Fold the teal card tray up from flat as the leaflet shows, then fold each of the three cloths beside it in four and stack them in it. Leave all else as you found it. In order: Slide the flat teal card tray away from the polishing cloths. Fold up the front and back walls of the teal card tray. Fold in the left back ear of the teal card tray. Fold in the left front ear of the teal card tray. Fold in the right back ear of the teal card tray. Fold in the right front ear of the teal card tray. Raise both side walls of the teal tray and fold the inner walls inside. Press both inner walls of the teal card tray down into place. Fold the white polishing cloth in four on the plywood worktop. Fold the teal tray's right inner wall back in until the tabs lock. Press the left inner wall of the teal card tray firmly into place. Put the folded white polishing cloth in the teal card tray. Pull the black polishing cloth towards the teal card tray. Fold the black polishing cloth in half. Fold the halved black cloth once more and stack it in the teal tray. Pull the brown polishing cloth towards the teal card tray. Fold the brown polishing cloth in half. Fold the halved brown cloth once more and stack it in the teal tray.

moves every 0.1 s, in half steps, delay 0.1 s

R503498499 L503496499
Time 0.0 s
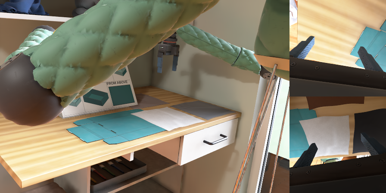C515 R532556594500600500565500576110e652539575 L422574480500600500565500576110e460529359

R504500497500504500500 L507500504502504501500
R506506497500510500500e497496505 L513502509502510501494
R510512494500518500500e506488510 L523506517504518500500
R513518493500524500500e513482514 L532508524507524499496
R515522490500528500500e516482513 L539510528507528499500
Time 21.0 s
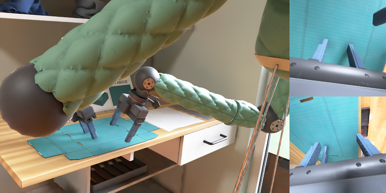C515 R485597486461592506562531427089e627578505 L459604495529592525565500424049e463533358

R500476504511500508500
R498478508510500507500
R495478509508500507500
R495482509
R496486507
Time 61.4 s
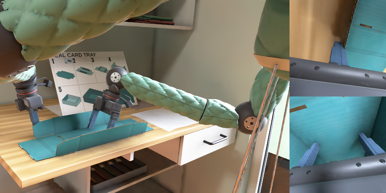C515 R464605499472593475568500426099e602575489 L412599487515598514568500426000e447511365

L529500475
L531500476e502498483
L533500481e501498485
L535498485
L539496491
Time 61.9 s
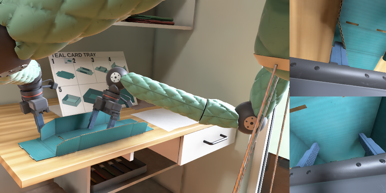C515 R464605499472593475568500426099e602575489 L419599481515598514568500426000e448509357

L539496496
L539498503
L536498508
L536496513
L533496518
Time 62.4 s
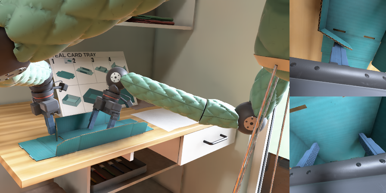C515 R464605499472593475568500426099e602575489 L428599480515598514568500426000e449510355

L532496522
L529498527
L525498529
L521496532
L513496530
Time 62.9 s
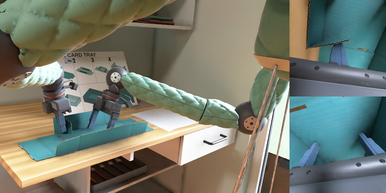C515 R464605499472593475568500426099e602575489 L436599486515598514568500426000e449513359

L510496528
L506496522
L504496514
L502498508
L503498504
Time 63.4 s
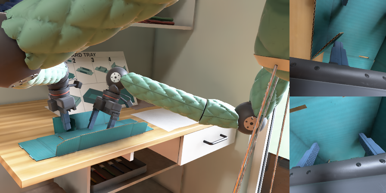C515 R464605499472593475568500426099e602575489 L438599492515598514568500426000e449515364

hold
hold
hold
L501496489
L498496474
L491498461
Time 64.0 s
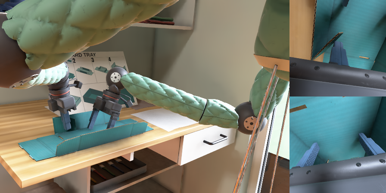C515 R464605499472593475568500426099e602575489 L438599492515598514568500426000e449514364

L485498451e498484470
L478496447
L473496445
L474498443
L475498441
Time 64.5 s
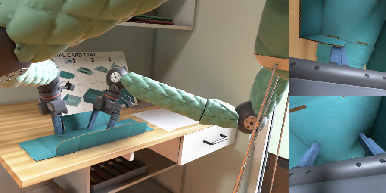C515 R464605499473593475568500426099e602575489 L432599478515598514568500426000e449509351

L483496439
L489496437
L496496436
L503498436
L513498439
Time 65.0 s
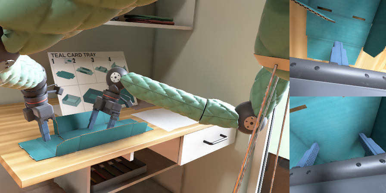C515 R464605499473593475568500426099e602575489 L428599463515598514568500426000e451505340

L520496438
L530496441
L537498445
L543498450
L550498459
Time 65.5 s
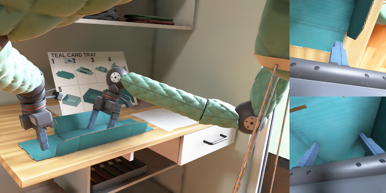C515 R464605499473593475568500426099e602575489 L433599448515598514568500426000e454499326

L555496473e506486476
L559496487
L552496510
L542498523
L529498527
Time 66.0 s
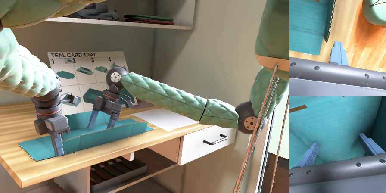C515 R464605499472593475568500426099e602575489 L446599442515598514568500426000e456496319

L521498520
L512496511
L505496503
hold
hold
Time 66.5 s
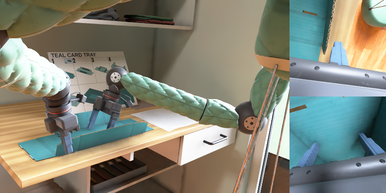C515 R464605499473593475568500426099e602575489 L451599446515598514568500426000e456499322

L497496505
L491496509
L483498514
L479498518
L479498523
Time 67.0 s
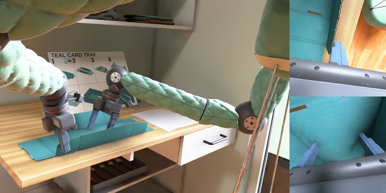C515 R464605499472593475568500426099e602575489 L447599449515598514567500426000e455500325

L478498524
L479498527
L483498532
L485498535
L490498535
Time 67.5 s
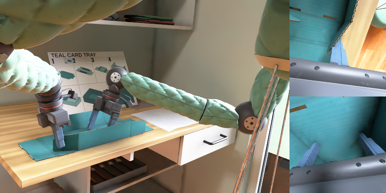C515 R464605499472593475568500426099e602575489 L442599456516598514567500426000e454503330

L496498537
L503496536
L510496537
L515496535
L520498531
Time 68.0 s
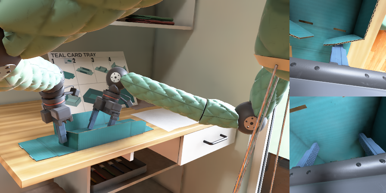C515 R464605499472593475568500426099e602575489 L442599465516598514568500426000e452507338

L523498528
L527498526e497512526
L531496523e497508523
L537496520
L537496516
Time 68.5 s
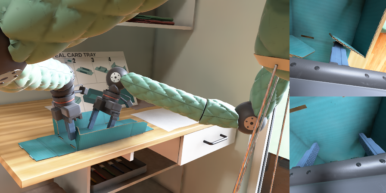C515 R464605499472593475568500426099e602575489 L448599472515598514568500426000e452509344

L534496509
L530498503
L525498500
L518498501
hold
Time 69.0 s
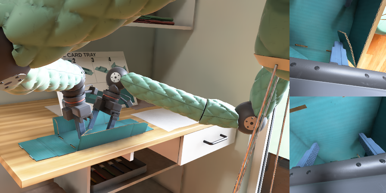C515 R464605499472593475568500426099e602575489 L456599473515598514568500426000e452511345

hold
L503496499
hold
hold
hold
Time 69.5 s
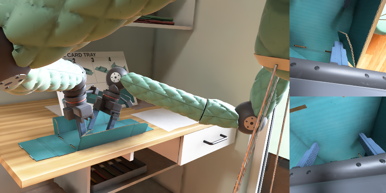C515 R464605499472593475568500426099e602575489 L456599473515598514568500426000e452511345

L496498500
L487498500
L476498498
L471498495
L468496492
L465496488
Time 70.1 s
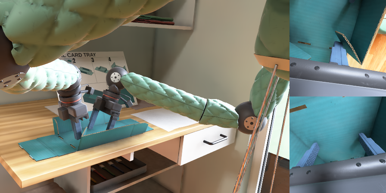C515 R464605499472593475568500426099e602575489 L450599473515598514568500426000e452510344

L466492484
R503504499500500500494 L468490480
R503492499 L470486479
R503476499500500500483 L471484478
R503452499e484494512 L475478480
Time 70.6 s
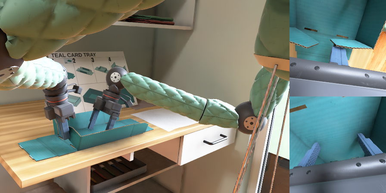C515 R464604499473593475568500426093e602575489 L442598468515598514568500426000e451508341

R504436502501496503491 L479472480500500500510
R506434510504484505500 L486464488500500500508
R507438520507474504490 L492460498500500500513
R508446532510470503500 L497460505
R509450541509468505491 L501460510500500500518
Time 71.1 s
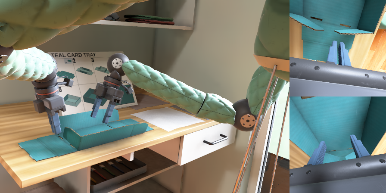C515 R465589502474593475577504436060e599573498 L436590465516598514567500426006e450502337

R510462544509468505500 L502464513
R510472544509468505493 L506472515501500498513
R509484541509468505500 L510482519505500496500e495502518
R509494539509468505493 L513490523508500493513e497506519
R509498539509468505500 L516494529508500493500
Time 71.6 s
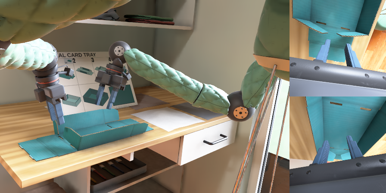C515 R466582512477594476590512459044e599570510 L437583468517597515568500426037e449501338

R508498541509470505493 L521496532507500492514
R507498542509470505500 L524496536507500492500
R508498541509468505493 L524496536507500492513
R508498541509468505500e493474555 L525496534507500492500
R506498540509468505492 L524496531507500495507
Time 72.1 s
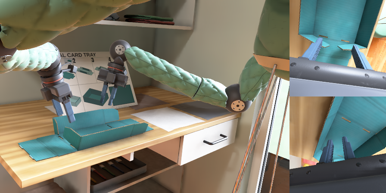C515 R468582524480595478598518491023e600564527 L442583478525594522567499426077e449505344

R505498541509468505500 L526498528505500496500
R507498538509470505494 L529502527504500497505
R507498538510470503500 L529508527
R507500533510468503492 L528514524500500500504
R507500533509468505500 L526520523
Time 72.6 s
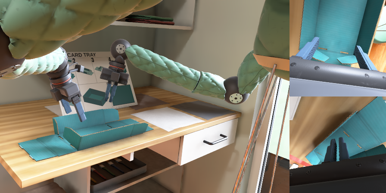C515 R469582533482596480596521518008e601560536 L448584485528593525567500426089e450508348

R505498532509468505500 L525524520500500500505
R505500528509470505500 L524528515
R504502527509470505500 L520530513
R505510525509468505500 L514536508
R506516523509470505500 L505536503
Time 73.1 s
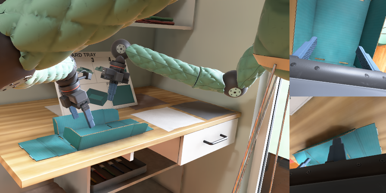C515 R469583541484597483586522547000e603555545 L454591490528593525567499426098e451514353

R505526516507472504500 L502538501e504516518
R504536509507476504500 L503536499500500500503
R503546506504486502500 L503534499
R504552502 L503528499
R503542499 L503520499
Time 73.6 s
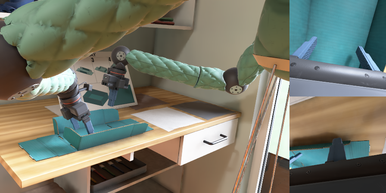C515 R470592546485598486572521566000e604553549 L454602490528593525567499426101e453517355

R503528499 L503514499
R503512499501500503500
L503506499
hold
hold
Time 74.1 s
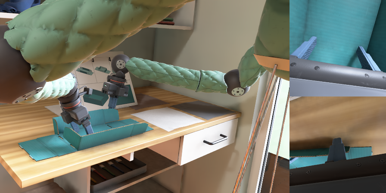C515 R470599545484598486572521566000e605555547 L454604490528593525567500426100e454519355

R506496497
R515496490
R523498483
R528498479e511502501
R528498477
